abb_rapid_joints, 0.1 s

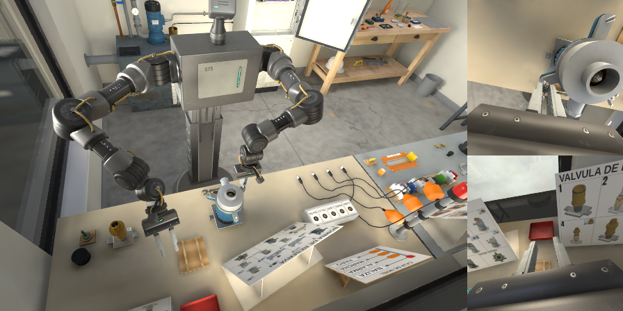R joints 98 53 -123 100 -19 -31 -62, 686 -365 258, 78 7 -62, 9 -100 0, 32. L joints 94 -1 -111 93 -69 3 0, 473 5 183, 0 0 -100, -6 -100 0, 13. Torso joints 869. Base. Camera 985 -350 1082, -57 31 -76, 36 93 11
T_ROB_R: MoveAbsJ [97.5,52.7,-123.0,100.2,-18.6,-31.0,-61.9], vmax, fine, tool0;
T_ROB_R: g_MoveTo 32.0;
T_ROB_L: MoveAbsJ [94.0,-1.1,-110.6,92.8,-69.4,3.0,0.3], vmax, fine, tool0;
T_ROB_L: g_MoveTo 12.7;
Set_torso [868.7];
Set_base [0.0,0.0,0.0];

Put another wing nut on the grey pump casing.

T_ROB_R: MoveAbsJ [97.5,52.7,-123.1,100.1,-18.5,-30.9,-62.0], vmax, fine, tool0;
T_ROB_L: MoveAbsJ [93.9,-1.1,-110.6,92.7,-69.3,3.0,0.1], vmax, fine, tool0;
T_ROB_L: g_MoveTo 0.0;
